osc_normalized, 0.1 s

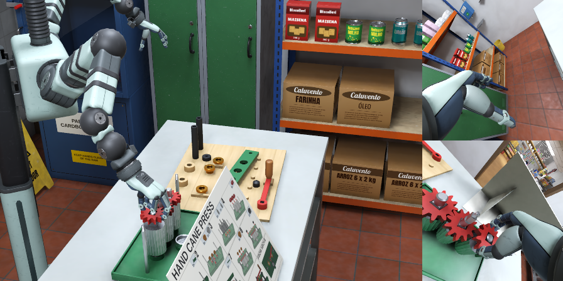R 208 -679 153, 0 0 -100, 71 -71 0, 41, tips 13 10 105, 20 62 106, 6 64 105, -9 36 46. L 489 275 246, 0 0 -100, -100 0 0, 81, tips 13 10 103, 18 -89 104, 3 -89 105, -11 -90 102. Base. Camera -88 -1901 1013, 31 83 -47, 93 -36 -3

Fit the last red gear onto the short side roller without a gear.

[-0.003, 0.000, -0.040, 0.000, 0.000, 0.000, 0.36, 0.000, 0.000, 0.000, 0.000, 0.000, 0.000, 0.000, 0.000, 0.000, 0.000, 0.000, 0.000, 0.000, 0.000, 0.000, 0.000, 0.000, 0.000, -1.00, 0.000, 0.000, 0.000, 0.000, 0.000, 0.000, 0.000, 0.000, 0.000, 0.000, 0.000, 0.000, 0.000, 0.000, 0.000]
